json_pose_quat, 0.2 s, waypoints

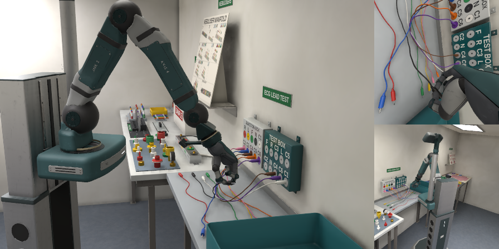R 535 -2 140, 19 -50 -85, 67 69 -26, 0, tips 18 36 105, 21 56 107, 6 44 63. Base. Camera 652 -1091 575, -21 95 -22, 98 22 0
{"arm": {"position": [0.535, -0.002, 0.140], "rotation": [0.181, 0.330, 0.902, -0.209], "gripper": 0.000, "thumb": [0.018, 0.036, 0.105], "index": [0.021, 0.056, 0.107], "middle": [0.006, 0.044, 0.063]}, "base": [0.000, 0.000, 0.000]}

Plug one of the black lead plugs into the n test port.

{"arm": {"position": [0.535, 0.009, 0.164], "rotation": [0.184, 0.259, 0.919, -0.233], "thumb": [0.020, 0.049, 0.096], "index": [0.022, 0.042, 0.097]}}
